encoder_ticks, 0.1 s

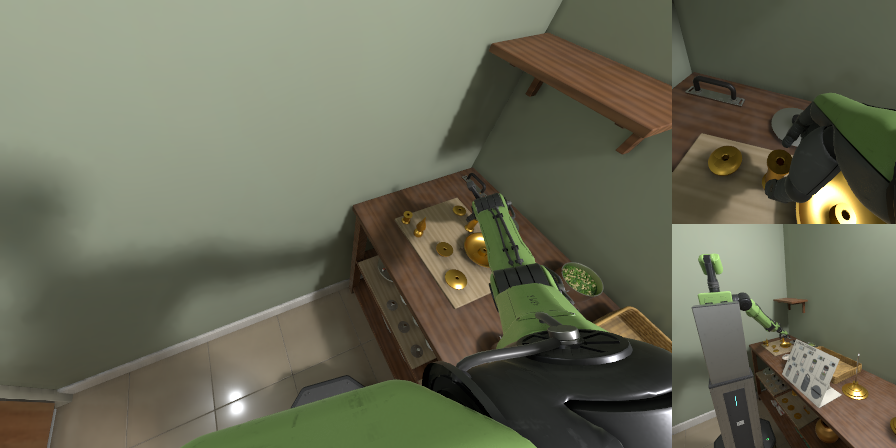R joints 24 37 45 -48 88, 528 -612 81, 36 0 -93, 1 -100 0, 29, tips 15 16 124, 15 77 125, 6 43 74, -10 40 66. Torso joints 858. Base. Head -14 54. Camera 121 -18 783, 57 -14 -81, -24 -97 0
2322,2470,2564,1506,3047,29,15,16,124,15,77,125,6,43,74,-10,40,66,858,0,0,2048,1890,2662

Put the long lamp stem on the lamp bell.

2321,2471,2564,1508,3046,29,15,16,124,15,77,125,6,44,73,-10,41,65,858,0,0,2048,1890,2662
